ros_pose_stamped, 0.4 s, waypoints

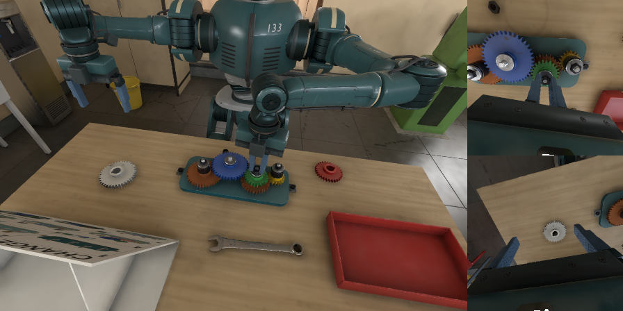R 366 -347 182, 0 0 -100, -1 100 0, 110. L 419 64 81, -1 0 -100, 19 98 0, 16. Base. Camera 822 56 502, -71 -10 -69, -16 99 3
right_pose: {position: {x: 0.3661, y: -0.3470, z: 0.1815}, orientation: {x: 0.004, y: -1.000, z: 0.002, w: 0.002}}
right_gripper: {position: 0.1100}
left_pose: {position: {x: 0.4188, y: 0.0643, z: 0.0809}, orientation: {x: -0.093, y: -0.996, z: 0.000, w: 0.004}}
left_gripper: {position: 0.0160}
base: {forward: 0.0000, left: 0.0000, turn_left: 0.000}

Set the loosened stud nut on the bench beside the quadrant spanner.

right_pose: {position: {x: 0.3660, y: -0.3469, z: 0.1819}, orientation: {x: 0.004, y: -1.000, z: 0.002, w: 0.002}}
left_pose: {position: {x: 0.4194, y: 0.0651, z: 0.0808}, orientation: {x: 0.361, y: -0.933, z: 0.000, w: 0.002}}
left_gripper: {position: 0.0101}
base: {forward: -0.0002, left: 0.0001, turn_left: 0.000}
